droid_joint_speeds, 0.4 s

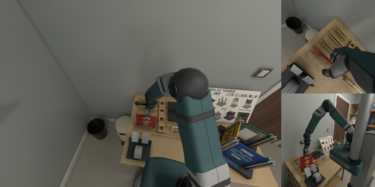R joints -35 39 111 30 26, 394 272 191, -59 -10 -80, 79 13 -60, 23, tips 15 34 124, 23 71 91, 5 74 97. Torso joints 789. Base. Head 18 50. Camera 14 197 937, 61 20 -77, 30 -95 0

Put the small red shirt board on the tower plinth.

[-0.01, 0.13, -0.01, -0.12, 0.01, 0.76, 0.000, 0.000, 0.000, 0.000, 0.000, 0.000, 0.000, 0.000, 0.000, 0.000, 0.000, 0.000, 0.000, 0.00, 0.00]
